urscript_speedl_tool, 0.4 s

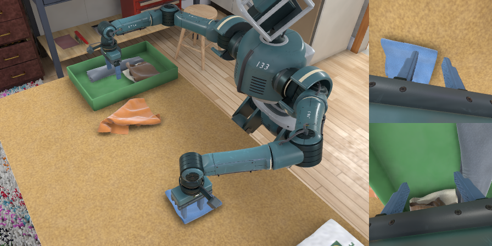R -318 920 1313, 1 100 0, -57 1 82, 85. L 29 908 577, 3 100 2, -86 3 -51, 46. Base. Camera 999, 0 69 73, 100 -1 0

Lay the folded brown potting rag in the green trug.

speedl(in_tool([-0.025, -0.019, -0.017, -0.04, 0.03, -0.64]), a=5) # right
rq_move(94) # right
speedl(in_tool([0.000, 0.000, 0.000, 0.00, 0.00, 0.00]), a=5) # left
rq_move(148) # left
set_base([0.000, 0.000, 0.000])
